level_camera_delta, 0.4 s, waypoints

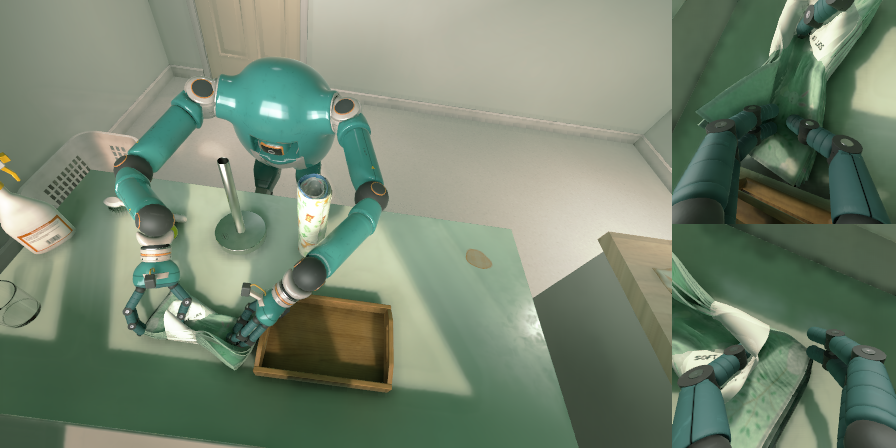R -329 717 230, 5 66 -75, -94 -22 -26, 57, tips 0 -41 145, 12 33 146, -12 33 146. L -159 734 224, -68 65 -34, -9 39 92, 9, tips 0 11 144, 12 -14 146, -12 -15 147. Camera 1511, 8 80 60, 100 -10 0

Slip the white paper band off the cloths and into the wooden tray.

R477501501500500500503t500496500i500510501m500510501 L502523499502500497515t500517506i500500500m500505499
